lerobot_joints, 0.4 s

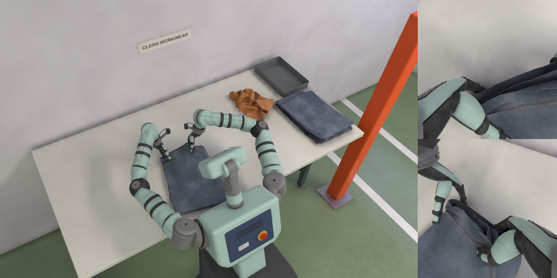R joints 113 52 -65 87 138 -106 120, 566 -30 100, -53 45 -72, 76 -14 -64, 19, tips 15 30 103, 17 72 108, 3 52 107. L joints 103 39 -50 61 141 -131 96, 613 74 52, -71 -21 -67, -70 13 71, 81, tips 12 10 103, 18 -88 105, 4 -89 105. Torso joints 83. Base. Camera -496 550 1554, 56 -36 -75, -52 -86 3
{"right_j1.pos": 113.0, "right_j2.pos": 51.7, "right_j3.pos": -65.0, "right_j4.pos": 87.4, "right_j5.pos": 137.9, "right_j6.pos": -105.6, "right_j7.pos": 119.6, "right_grip.pos": 24, "right_thumb_x.pos": 14.9, "right_thumb_y.pos": 30.3, "right_thumb_z.pos": 102.7, "right_index_x.pos": 17.4, "right_index_y.pos": 72.1, "right_index_z.pos": 108.3, "right_middle_x.pos": 2.7, "right_middle_y.pos": 51.6, "right_middle_z.pos": 107.1, "left_j1.pos": 102.6, "left_j2.pos": 38.9, "left_j3.pos": -49.8, "left_j4.pos": 61.0, "left_j5.pos": 140.8, "left_j6.pos": -130.6, "left_j7.pos": 95.7, "left_grip.pos": 100, "left_thumb_x.pos": 12.4, "left_thumb_y.pos": 9.8, "left_thumb_z.pos": 103.3, "left_index_x.pos": 17.5, "left_index_y.pos": -88.2, "left_index_z.pos": 104.6, "left_middle_x.pos": 3.6, "left_middle_y.pos": -89.4, "left_middle_z.pos": 105.1, "t1.pos": 83.1, "forward.pos": 0.0, "left.pos": 0.0, "turn_left.pos": 0.0}

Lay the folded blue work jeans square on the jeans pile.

{"right_j1.pos": 113.7, "right_j2.pos": 51.7, "right_j3.pos": -65.1, "right_j4.pos": 86.9, "right_j5.pos": 138.7, "right_j6.pos": -106.2, "right_j7.pos": 119.7, "right_grip.pos": 5, "right_thumb_x.pos": 14.1, "right_thumb_y.pos": 40.4, "right_thumb_z.pos": 98.9, "right_index_x.pos": 17.6, "right_index_y.pos": 73.5, "right_index_z.pos": 107.6, "right_middle_x.pos": 3.7, "right_middle_y.pos": 40.3, "right_middle_z.pos": 102.2, "left_j1.pos": 102.1, "left_j2.pos": 38.6, "left_j3.pos": -49.4, "left_j4.pos": 61.6, "left_j5.pos": 140.1, "left_j6.pos": -129.1, "left_j7.pos": 96.1, "left_grip.pos": 100, "left_thumb_x.pos": 12.4, "left_thumb_y.pos": 10.1, "left_thumb_z.pos": 103.3, "left_index_x.pos": 17.5, "left_index_y.pos": -89.2, "left_index_z.pos": 104.5, "left_middle_x.pos": 3.6, "left_middle_y.pos": -88.9, "left_middle_z.pos": 105.0, "t1.pos": 83.2, "forward.pos": 0.0, "left.pos": 0.0, "turn_left.pos": 0.0}
